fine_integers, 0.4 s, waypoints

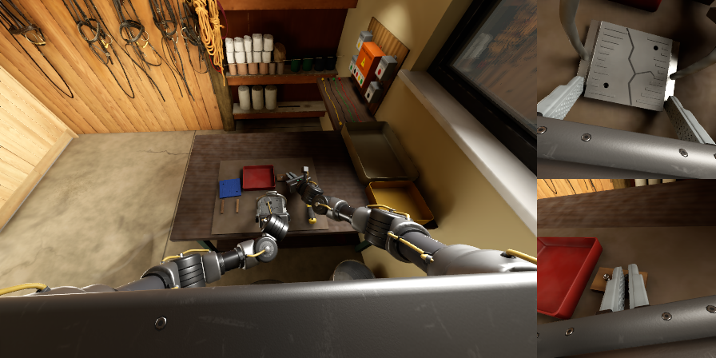R 672 -132 45, 83 33 -45, 37 -93 -1, 8. L 463 -34 36, 58 0 -82, 1 -100 0, 110. Base. Head -2 55. Camera 122 -3 818, 57 -2 -82, -4 -100 0
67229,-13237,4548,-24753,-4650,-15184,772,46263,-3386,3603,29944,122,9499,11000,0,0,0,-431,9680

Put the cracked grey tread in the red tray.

67261,-13259,3956,-24725,-4676,-15195,0,46252,-3376,3609,29946,121,9501,6738,0,-1,6,-438,9675
